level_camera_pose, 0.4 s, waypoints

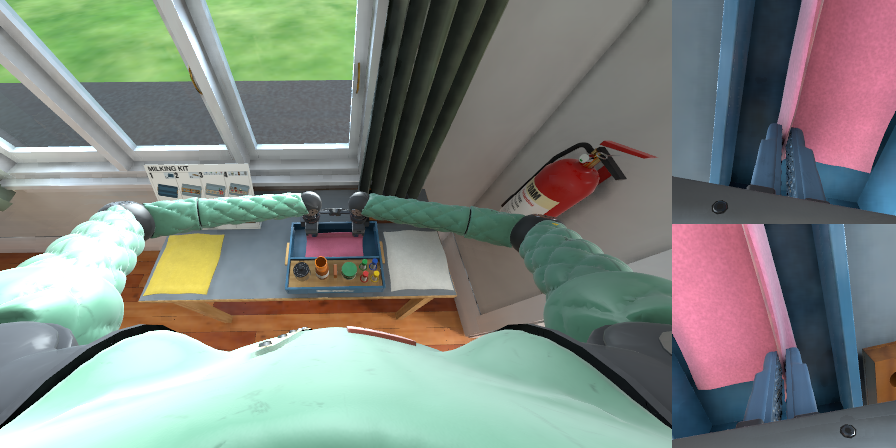R 88 848 489, 0 100 0, 0 0 100, 6. L -95 847 487, 0 100 0, 0 0 -100, 6. Base. Head 0 57. Camera 901, 0 85 53, 100 0 0
R522712372500600500500500600006 L476712372500600500500500400006 B500500500 E500500

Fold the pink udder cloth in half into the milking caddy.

R522717376500600500500500600007 L476716376500600500501500400007
